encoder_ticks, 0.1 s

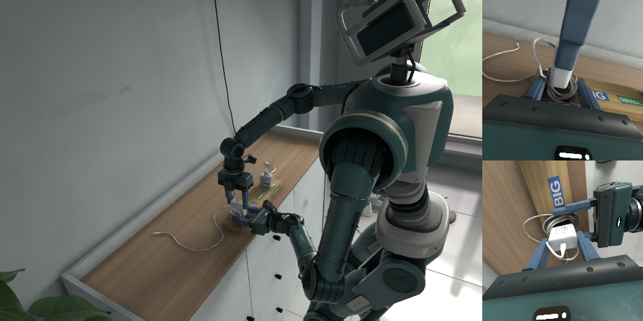R joints 84 -14 -109 56 96 -72 -21, 458 131 93, -1 2 -100, -100 -1 1, 53. L joints 2 26 -54 99 -73 -53 -81, 456 122 38, 99 0 -12, 0 -100 0, 56. Torso joints 401. Base. Camera -104 895 809, 49 -71 -50, -84 -53 -8
3007,1890,811,2689,3140,1232,1813,53,2069,2347,1434,3174,1220,1449,1121,56,401,0,0,2048

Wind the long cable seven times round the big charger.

3004,1884,814,2666,3139,1230,1797,44,2068,2346,1433,3174,1219,1449,1121,56,401,0,0,2048
